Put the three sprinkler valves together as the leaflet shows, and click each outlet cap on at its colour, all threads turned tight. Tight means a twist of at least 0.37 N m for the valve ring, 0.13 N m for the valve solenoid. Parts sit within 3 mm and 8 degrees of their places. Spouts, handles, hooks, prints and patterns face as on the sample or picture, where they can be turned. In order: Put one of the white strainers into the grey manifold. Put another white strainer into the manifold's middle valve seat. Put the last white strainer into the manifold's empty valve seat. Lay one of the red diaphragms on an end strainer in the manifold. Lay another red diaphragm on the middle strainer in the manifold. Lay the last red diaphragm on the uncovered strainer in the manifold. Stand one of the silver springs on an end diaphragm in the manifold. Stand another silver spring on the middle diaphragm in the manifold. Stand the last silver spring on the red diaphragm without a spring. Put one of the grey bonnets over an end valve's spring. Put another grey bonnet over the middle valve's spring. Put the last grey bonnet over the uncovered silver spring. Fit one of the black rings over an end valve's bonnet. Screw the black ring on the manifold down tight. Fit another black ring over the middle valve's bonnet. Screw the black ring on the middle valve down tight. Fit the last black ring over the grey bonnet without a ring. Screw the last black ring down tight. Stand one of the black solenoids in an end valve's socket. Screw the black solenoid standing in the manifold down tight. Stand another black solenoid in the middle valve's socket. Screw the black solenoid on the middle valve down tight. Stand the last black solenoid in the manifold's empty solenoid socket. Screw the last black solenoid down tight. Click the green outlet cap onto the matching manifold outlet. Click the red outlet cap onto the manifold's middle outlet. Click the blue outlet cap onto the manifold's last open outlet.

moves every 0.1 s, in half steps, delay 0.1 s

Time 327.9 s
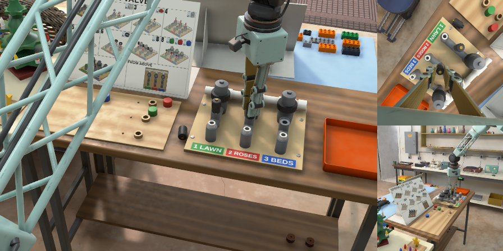C539 R552690502500600500476500597023e509524428

R500500500502586501500
R500500500500586500500
R500500500500586500500
R500500500500584500500
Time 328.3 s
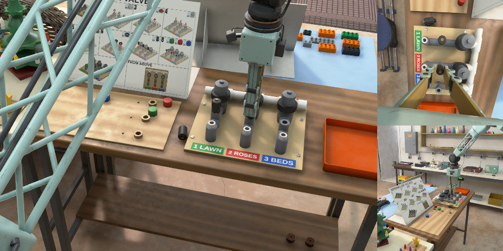C539 R552690501500600500538500593023e509524428

R500500500500582500500
R500500500500582500500
R500500500500582500500
R500500500500582500500
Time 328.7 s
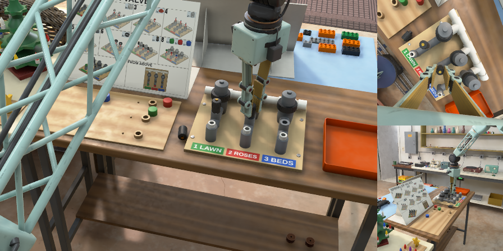C539 R552690501500600500584500554023e509523428

R500500500500582500500
R500500500500582500500
R500500500500582500500
R500500500500582500500
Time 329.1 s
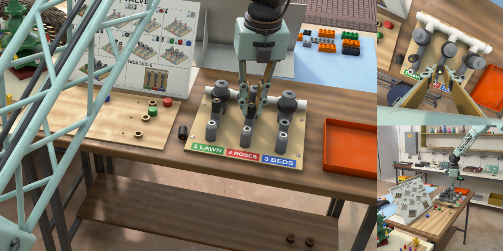C539 R552690501500600500600500497023e509524428

R500500500500582500500
R500500500500582500500
R500500500500582500500
R500500500500582500500
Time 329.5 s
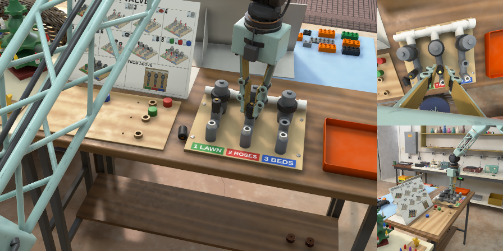C539 R552690501500600500581500441023e509524428

R500500500501582498500
R500500500500582500500
R500500500500582500500
R500500500500582500500
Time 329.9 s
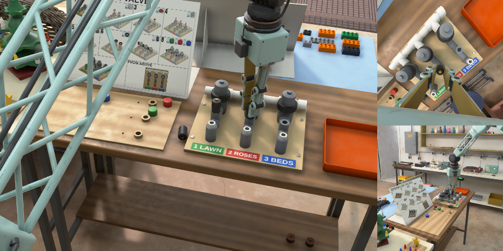C539 R552690502500600500533500406023e509523428

R500500500500584500500
R500500500500584500500
R500500500500584500500
R500500500500586500500
